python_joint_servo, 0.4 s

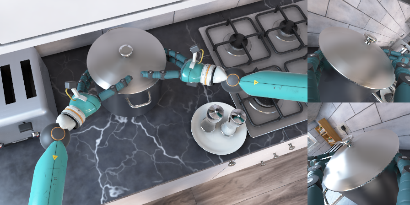R joints 143 46 -112 85 5 -6 -120, 687 109 247, 63 74 -23, 60 -65 -47, 126, tips 0 -75 146, 12 74 147, -12 76 146. L joints 124 90 -97 84 -8 31 -130, 684 263 248, 66 -71 -24, -57 -68 46, 126, tips 0 75 146, 12 -74 146, -12 -76 146. Torso joints 407. Camera 252 289 1015, 38 -16 -91, -32 -95 3
right.servo_j([2.487, 0.800, -1.953, 1.475, 0.089, -0.109, -2.087])
right.gripper.move(0.126)
right.move_thumb(0.000, -0.075, 0.146)
right.move_index(0.012, 0.074, 0.147)
right.move_middle(-0.012, 0.076, 0.146)
left.servo_j([2.160, 1.564, -1.692, 1.470, -0.141, 0.537, -2.267])
left.gripper.move(0.126)
left.move_thumb(0.000, 0.075, 0.146)
left.move_index(0.012, -0.074, 0.146)
left.move_middle(-0.012, -0.076, 0.146)
torso.move(0.407)

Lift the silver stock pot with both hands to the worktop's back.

right.servo_j([2.308, 0.775, -1.798, 1.154, -0.019, 0.163, -2.151])
right.gripper.move(0.117)
right.move_thumb(0.000, -0.076, 0.146)
right.move_index(0.012, 0.054, 0.152)
right.move_middle(-0.012, 0.041, 0.154)
left.servo_j([2.126, 1.283, -1.660, 1.172, -0.068, 0.588, -2.333])
left.gripper.move(0.116)
left.move_index(0.012, -0.052, 0.152)
left.move_middle(-0.012, -0.043, 0.153)
torso.move(0.408)
